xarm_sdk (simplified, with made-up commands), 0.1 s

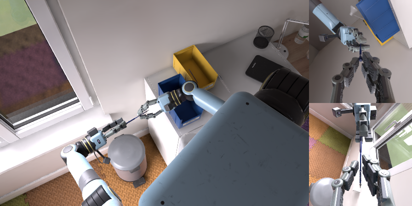R 416 -141 171, 46 83 -33, 76 -17 62, 8. L 436 -62 185, -18 -98 -5, 63 -8 -78, 6. Camera 33 167 1171, 33 -34 -88, -74 -68 -2
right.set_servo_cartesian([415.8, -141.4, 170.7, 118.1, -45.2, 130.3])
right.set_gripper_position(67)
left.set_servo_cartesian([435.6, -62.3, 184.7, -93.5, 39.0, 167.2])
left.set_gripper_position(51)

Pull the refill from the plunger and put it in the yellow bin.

right.set_servo_cartesian([415.2, -142.0, 171.3, 118.1, -45.1, 130.4])
right.set_gripper_position(1)
left.set_servo_cartesian([435.5, -62.3, 184.7, -93.6, 38.9, 167.1])
left.set_gripper_position(0)
